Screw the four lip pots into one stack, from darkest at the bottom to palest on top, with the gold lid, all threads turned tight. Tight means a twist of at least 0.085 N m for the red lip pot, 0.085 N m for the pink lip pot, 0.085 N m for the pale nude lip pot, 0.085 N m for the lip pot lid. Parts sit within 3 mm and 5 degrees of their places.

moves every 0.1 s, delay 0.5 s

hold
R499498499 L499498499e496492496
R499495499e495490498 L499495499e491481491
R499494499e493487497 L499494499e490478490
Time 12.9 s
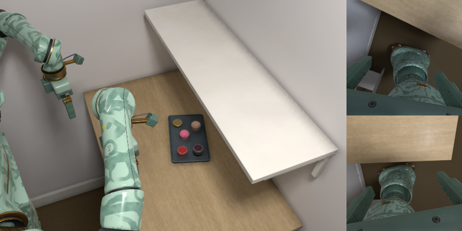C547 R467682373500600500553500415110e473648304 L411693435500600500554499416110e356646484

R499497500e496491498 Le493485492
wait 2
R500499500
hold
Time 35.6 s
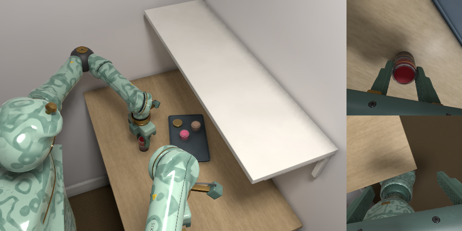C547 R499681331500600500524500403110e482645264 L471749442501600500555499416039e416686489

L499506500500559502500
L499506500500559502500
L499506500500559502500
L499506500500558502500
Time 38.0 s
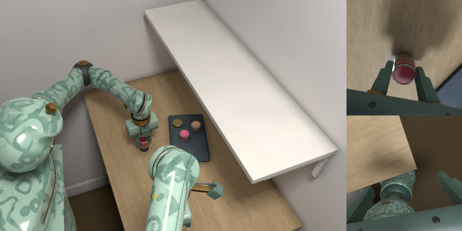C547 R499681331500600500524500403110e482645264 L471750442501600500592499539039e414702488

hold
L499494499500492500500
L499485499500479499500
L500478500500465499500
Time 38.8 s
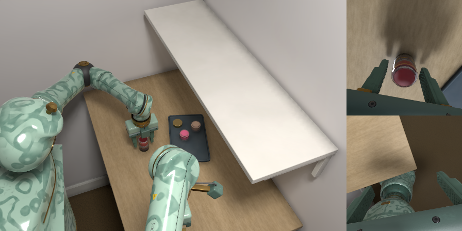C547 R500680332500600500524500403110e482644264 L471750442500600500592500539056e415702488

L534498511500439500500
L538503512501440499500
L539506512501440499500
L539507512501440499500
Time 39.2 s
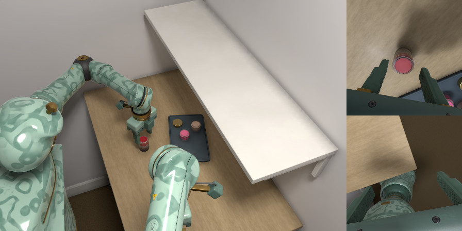C547 R499681332500600500524500403110e482644264 L472742442500600500561500579056e416695488

L538508512501440499500
L535508510501442498500
L530508509501445498500
L525507507501453499500
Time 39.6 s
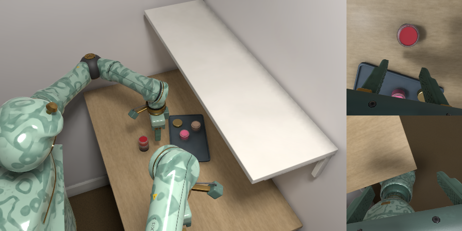C547 R500681332500600500524500403110e482644264 L486740446499600500470500595056e425692486

L519505505501462499500
L513503503501474499500
hold
hold
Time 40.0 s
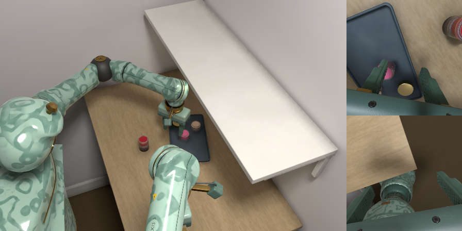C547 R500681332500600500524500403110e482644264 L500743451499600500412499548056e435690481

L500500500500500500500
L500500500e500497500
hold
hold
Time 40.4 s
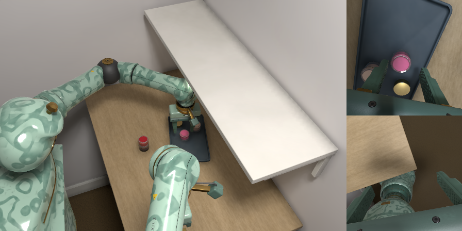C547 R500681332500600500524500403110e482644264 L511746453500600500401500484056e441689477

hold
L499498500500476499500
L499498499501452499500
L499499499501441500500
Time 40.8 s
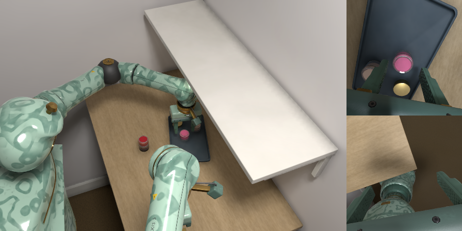C547 R500681332500600500524500403110e482645264 L511746454500600500402500481056e441689476

L499503499500441500500
L501508500500441499500
L502514501501445499500
L501518501501466500500
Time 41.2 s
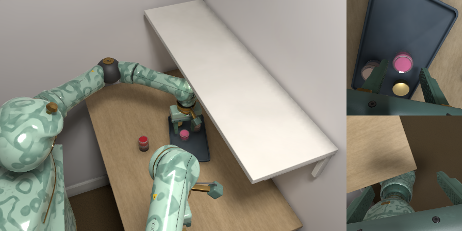C547 R500681332500600500524500403110e482645264 L511746454500600500402500479056e441688477

L500519500
L500512500500500500500
hold
hold
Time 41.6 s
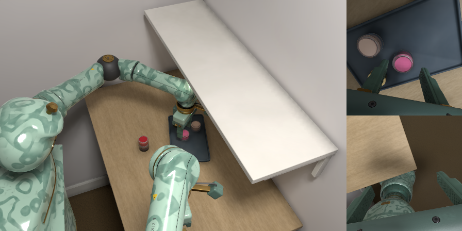C547 R500681332500600500524500403110e482645264 L511747454500600500460500408056e442685476

L499499499
L499500500500500500477
hold
hold
